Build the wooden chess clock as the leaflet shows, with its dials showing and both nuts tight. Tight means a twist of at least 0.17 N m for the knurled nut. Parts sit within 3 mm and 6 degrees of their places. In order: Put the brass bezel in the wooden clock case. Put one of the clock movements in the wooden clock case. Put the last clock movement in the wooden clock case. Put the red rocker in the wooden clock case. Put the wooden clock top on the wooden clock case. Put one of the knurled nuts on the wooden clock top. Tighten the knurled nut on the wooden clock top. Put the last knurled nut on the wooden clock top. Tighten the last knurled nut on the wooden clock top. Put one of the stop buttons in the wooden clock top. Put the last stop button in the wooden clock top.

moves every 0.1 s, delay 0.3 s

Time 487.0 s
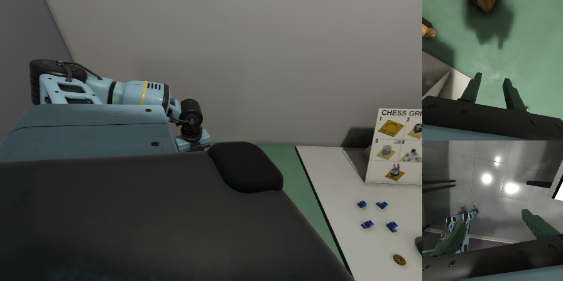C540 R612551135501600500534499406110e545511099 L486630366500600501592499539043e415544347 E570540

L543507470500499500500
L542507470
L542507469
L541506468500499499500
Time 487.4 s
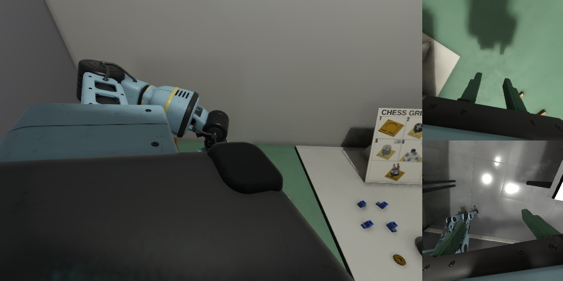C540 R612551135501600500534499406110e544511099 L505633353500600501592500540043e431548358 E570540

L540506466
L540507465500499500500e559511507
L539508465e560509503
L537508465500499500500
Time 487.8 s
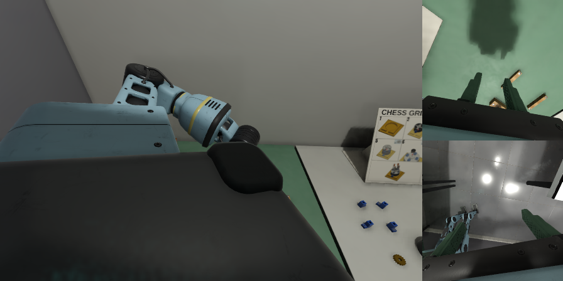C540 R612551135501600500534499406110e544511099 L522636339500600501591500542043e453553367 E570540

L533510465499499500500
L527511470
L518511479
L510507489
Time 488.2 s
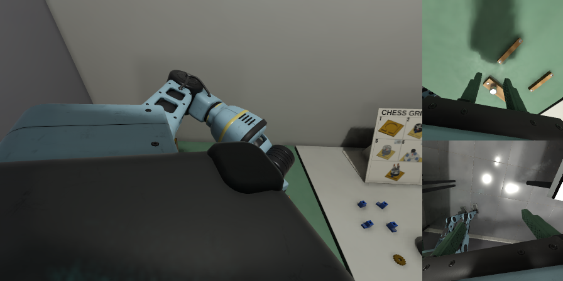C540 R612551135501600500534499406110e544511099 L539639324499600501590500543043e478558368 E570540

L504503496
hold
hold
L500512500500500499500
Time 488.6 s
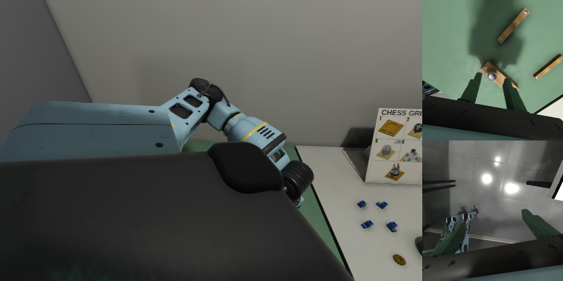C540 R612551135501600500534499406110e544511099 L546643316499600500590501543043e492562365 E570540

L500523499
L500522499
L500515500
L500508500
